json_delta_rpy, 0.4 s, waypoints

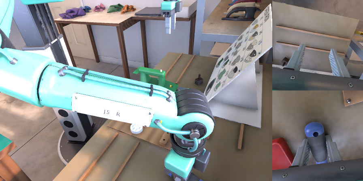R 558 -552 816, 0 -1 -100, 45 89 -1, 33. L 516 45 987, -1 0 -100, 33 94 0, 50. Base. Camera 528 -794 1254, -20 79 -58, 98 17 -11

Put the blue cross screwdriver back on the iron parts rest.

{"right": {"position": {"x": 0.3, "y": -0.2, "z": -2.5}, "rotation": {"roll": 0.0, "pitch": -0.1, "yaw": 0.0}, "grip": 0.42}, "left": {"position": {"x": 0.4, "y": -0.5, "z": -0.3}}, "base": {"forward": 0.1, "left": 0.1, "turn_left": 0.0}}
